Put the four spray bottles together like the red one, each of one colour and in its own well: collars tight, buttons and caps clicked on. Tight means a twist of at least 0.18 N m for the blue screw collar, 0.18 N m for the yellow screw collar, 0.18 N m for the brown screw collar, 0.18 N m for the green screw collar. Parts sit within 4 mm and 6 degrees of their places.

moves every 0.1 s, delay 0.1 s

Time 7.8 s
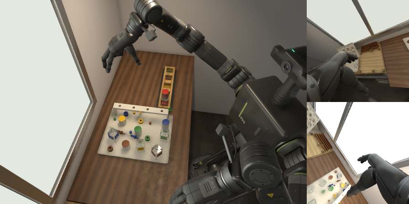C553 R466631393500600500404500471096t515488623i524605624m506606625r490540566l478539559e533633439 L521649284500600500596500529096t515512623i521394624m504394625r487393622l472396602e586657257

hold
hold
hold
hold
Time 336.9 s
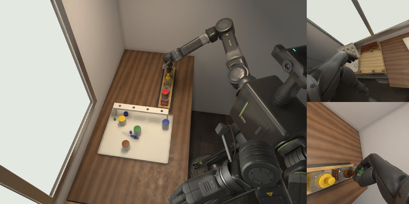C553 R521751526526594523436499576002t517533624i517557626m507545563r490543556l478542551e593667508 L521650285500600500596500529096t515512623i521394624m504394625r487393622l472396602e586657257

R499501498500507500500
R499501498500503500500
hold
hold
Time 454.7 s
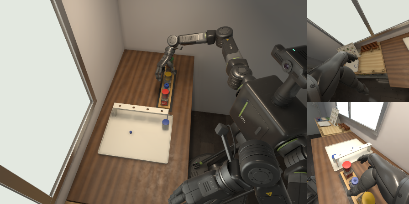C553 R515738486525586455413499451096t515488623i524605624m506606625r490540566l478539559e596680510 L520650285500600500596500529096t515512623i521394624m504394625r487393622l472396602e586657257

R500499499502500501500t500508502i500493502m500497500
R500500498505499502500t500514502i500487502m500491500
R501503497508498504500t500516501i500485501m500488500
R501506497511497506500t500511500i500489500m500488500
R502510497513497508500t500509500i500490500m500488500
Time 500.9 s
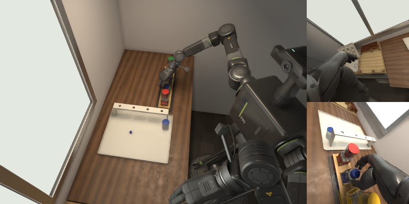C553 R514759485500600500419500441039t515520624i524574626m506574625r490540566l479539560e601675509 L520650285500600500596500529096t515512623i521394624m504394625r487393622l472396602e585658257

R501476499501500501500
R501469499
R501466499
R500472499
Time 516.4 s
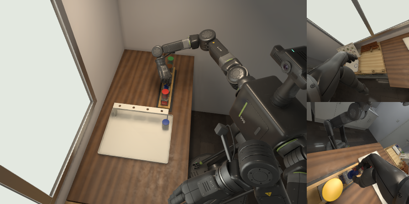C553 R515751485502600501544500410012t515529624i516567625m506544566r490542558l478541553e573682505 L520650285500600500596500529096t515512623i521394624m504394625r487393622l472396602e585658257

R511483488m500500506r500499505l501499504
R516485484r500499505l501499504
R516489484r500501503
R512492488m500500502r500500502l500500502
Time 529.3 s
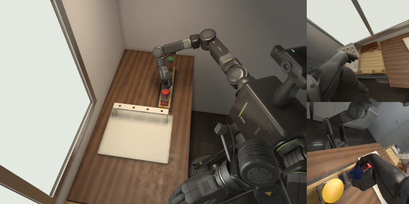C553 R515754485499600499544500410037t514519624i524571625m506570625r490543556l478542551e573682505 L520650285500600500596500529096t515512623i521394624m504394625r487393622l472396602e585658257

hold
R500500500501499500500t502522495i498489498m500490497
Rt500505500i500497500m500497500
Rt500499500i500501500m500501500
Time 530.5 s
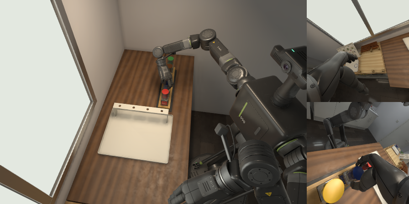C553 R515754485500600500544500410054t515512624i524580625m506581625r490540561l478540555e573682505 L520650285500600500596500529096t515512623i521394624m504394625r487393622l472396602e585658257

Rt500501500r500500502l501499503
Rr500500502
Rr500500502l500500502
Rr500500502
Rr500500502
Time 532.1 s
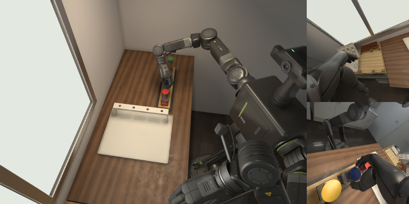C553 R515747485500600500544500410053t515513624i523580625m506581625r490540566l479539559e575679506 L520650285501600500596500529096t515512623i521394624m504394625r487393622l472396602e585658257

R521469496
R527467495
R530468495
R528470495
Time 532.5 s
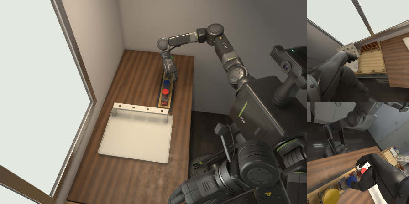C553 R524735484499600500544500410053t515513624i523580625m506581625r490540566l479539559e586671508 L520650285501600500596500529096t515512623i521394624m504394625r487393622l472396602e585658257

R521477496
R513485497
R506493498
R502497498
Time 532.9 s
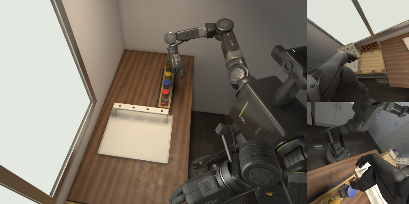C553 R532726482499600500544500410053t515513624i523580625m506581625r490540566l479539559e593667508 L521650285500600500596500529096t515512623i521394624m504394625r487393622l472396602e585658257

hold
R500499499
hold
hold
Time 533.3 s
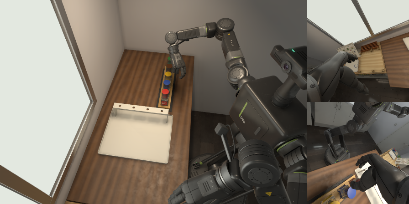C553 R532726482500600500544500410053t515513624i523580625m506581625r490540566l479539559e593667508 L520650285500600500596500529096t515512623i521394624m504394625r487393622l472396602e585658257

hold
hold
hold
hold
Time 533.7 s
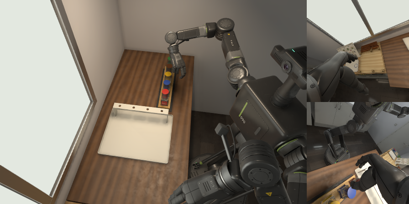C553 R532726482500600500544500410053t515513624i523580625m506581625r490540566l479539559e593667508 L520650285500600500596500529096t515512623i521394624m504394625r487393622l472396602e585658257

hold
hold
hold
hold
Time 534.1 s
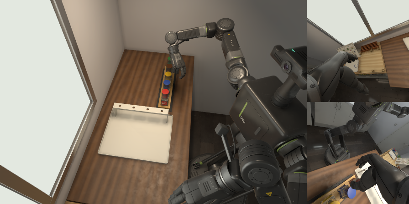C553 R532726482500600500544500410053t515513624i523580625m506581625r490540566l479539559e593667508 L520650285500600500596500529096t515512623i521394624m504394625r487393622l472396602e585658257

done
